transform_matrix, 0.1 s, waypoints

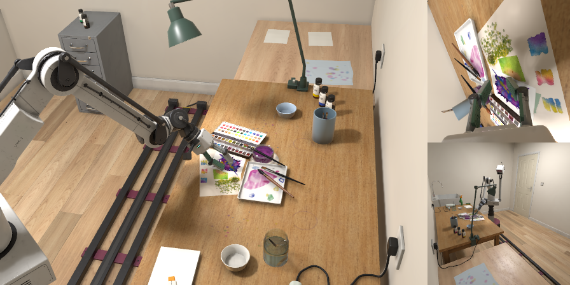R 839 -178 768, 41 -57 -71, -41 58 -70, 36. Base. Camera 5 -1179 1883, 49 62 -61, 76 -65 -5
matrix: -0.813 -0.412 0.410 0.839 -0.582 0.578 -0.573 -0.178 -0.001 -0.704 -0.710 0.768; gripper: 0.036
base: 0.000 0.000 0.000

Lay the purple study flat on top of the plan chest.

matrix: -0.813 -0.412 0.411 0.835 -0.582 0.577 -0.573 -0.168 -0.001 -0.705 -0.709 0.768
